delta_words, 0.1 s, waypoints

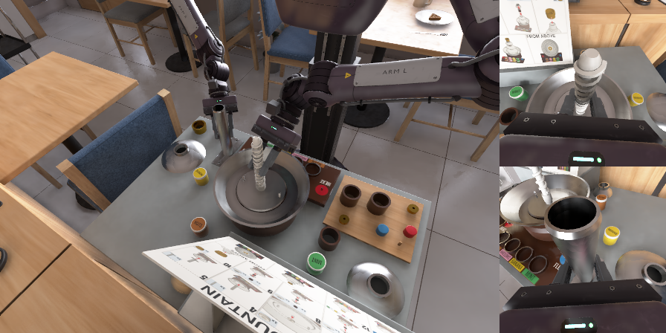R -134 599 609, 7 64 -77, -100 0 -9, 39. L -21 511 395, -52 64 -56, -73 1 68, 25. Base. Camera 1455, -6 79 62, 100 8 0

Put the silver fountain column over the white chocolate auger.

R up 80 near 10 ccw 8 close 11 L down 1 tipaway 0 open 13 B500499500
